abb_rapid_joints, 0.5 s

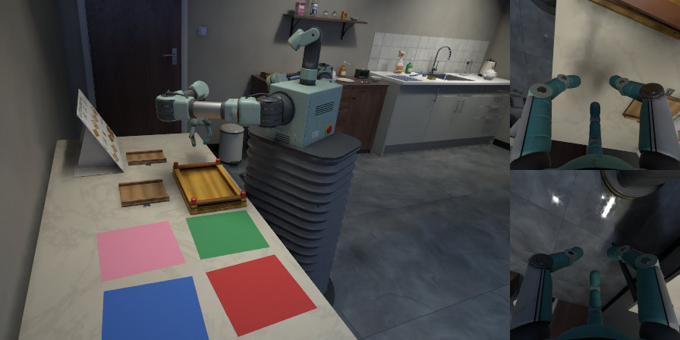R joints 106 63 -112 128 120 -96 32, 381 -301 120, 0 0 -100, 50 86 0, 42, tips 0 -29 147, 25 15 146, -25 14 147. L joints 84 34 -86 106 122 -112 38, 480 141 100, 0 0 -100, -34 94 0, 50, tips 0 33 147, 29 -16 147, -29 -16 147. Torso joints 340. Base. Camera -637 1190 693, 53 -73 -43, -78 -62 9
T_ROB_R: MoveAbsJ [106.2,63.3,-111.5,127.6,120.2,-95.8,31.9], vmax, fine, tool0;
T_ROB_R: g_MoveTo 42.2;
T_ROB_R: Set_thumb [0.0,-28.8,146.9];
T_ROB_R: Set_index [25.2,14.8,146.4];
T_ROB_R: Set_middle [-25.4,14.5,146.9];
T_ROB_L: MoveAbsJ [84.1,34.0,-86.4,105.6,121.6,-111.6,37.7], vmax, fine, tool0;
T_ROB_L: g_MoveTo 50.0;
T_ROB_L: Set_thumb [0.0,33.0,146.9];
T_ROB_L: Set_index [28.6,-16.5,146.8];
T_ROB_L: Set_middle [-28.7,-16.3,146.9];
Set_torso [339.7];
Set_base [0.0,0.0,0.0];

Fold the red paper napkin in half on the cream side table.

T_ROB_R: MoveAbsJ [106.6,63.3,-111.6,128.7,120.1,-96.0,33.1], vmax, fine, tool0;
T_ROB_R: g_MoveTo 42.0;
T_ROB_R: Set_thumb [0.0,-28.9,146.9];
T_ROB_R: Set_index [25.3,14.9,146.4];
T_ROB_R: Set_middle [-25.6,14.5,146.9];
T_ROB_L: MoveAbsJ [84.2,34.7,-86.3,106.7,121.4,-111.4,38.1], vmax, fine, tool0;
T_ROB_L: g_MoveTo 50.2;
T_ROB_L: Set_thumb [0.0,33.1,146.9];
T_ROB_L: Set_index [28.8,-16.5,146.8];
T_ROB_L: Set_middle [-28.8,-16.3,146.8];
Set_base [-27.6,12.9,4.8];
